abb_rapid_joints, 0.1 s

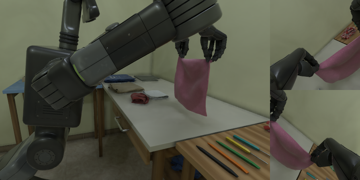R joints 135 29 -99 84 86 -68 49, 618 -88 1110, 17 3 -98, 97 18 18, 0, tips 15 39 125, 21 51 126, 5 53 126, -13 47 121, -28 49 110. L joints 141 30 -106 85 88 -67 52, 619 119 1112, 18 -2 -98, -98 9 -18, 0, tips 15 -42 124, 21 -48 125, 4 -53 126, -12 -47 121, -28 -49 109. Torso joints 175. Base. Camera 136 -632 1139, 27 93 -26, 96 -27 4
T_ROB_R: MoveAbsJ [135.5,28.6,-98.8,83.8,85.8,-68.4,48.6], vmax, fine, tool0;
T_ROB_R: g_MoveTo 0.0;
T_ROB_R: Set_thumb [15.2,38.8,124.8];
T_ROB_R: Set_index [20.8,50.6,125.7];
T_ROB_R: Set_middle [4.7,53.1,126.5];
T_ROB_R: Set_ring [-12.6,47.2,121.2];
T_ROB_R: Set_little [-27.8,48.7,109.7];
T_ROB_L: MoveAbsJ [140.6,30.2,-106.3,85.1,87.8,-66.9,52.3], vmax, fine, tool0;
T_ROB_L: g_MoveTo 0.0;
T_ROB_L: Set_thumb [15.0,-41.7,123.9];
T_ROB_L: Set_index [21.0,-48.5,125.0];
T_ROB_L: Set_middle [4.1,-53.1,126.4];
T_ROB_L: Set_ring [-12.3,-46.7,121.4];
T_ROB_L: Set_little [-27.9,-48.8,109.2];
Set_torso [174.6];
Set_base [0.0,0.0,0.0];

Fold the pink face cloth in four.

T_ROB_R: Set_thumb [19.8,72.6,107.5];
T_ROB_R: Set_index [19.3,31.3,116.7];
T_ROB_R: Set_middle [5.2,42.3,120.7];
T_ROB_R: Set_ring [-12.6,47.0,121.1];
T_ROB_R: Set_little [-27.7,48.6,109.7];
T_ROB_L: MoveAbsJ [140.5,30.1,-106.3,84.9,87.8,-66.9,52.3], vmax, fine, tool0;
T_ROB_L: Set_thumb [18.9,-72.0,108.1];
T_ROB_L: Set_index [19.2,-33.0,116.9];
T_ROB_L: Set_middle [4.7,-41.4,120.8];
T_ROB_L: Set_ring [-12.3,-46.8,121.1];
T_ROB_L: Set_little [-27.8,-49.5,109.2];
